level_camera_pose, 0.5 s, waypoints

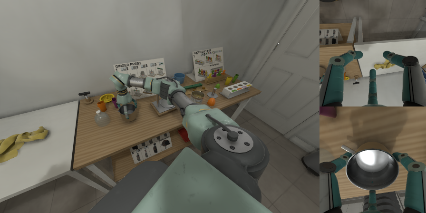R -218 526 515, 0 100 0, 95 0 -32, 103, tips 0 -61 148, 51 29 147, -52 29 147. L -471 363 23, -29 93 23, -57 3 -82, 56, tips 0 36 147, 31 -18 146, -31 -18 147. Base. Head -46 43. Camera 594, 0 69 73, 100 0 0
R446632379500600500595500468103t500500500i500500500m500500500 L382591256471593523443503418056t500500500i500500500m500500500 B500500500 E500500

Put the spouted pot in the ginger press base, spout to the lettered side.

R437594357500600500595500468088t500523499i465481495m535483494
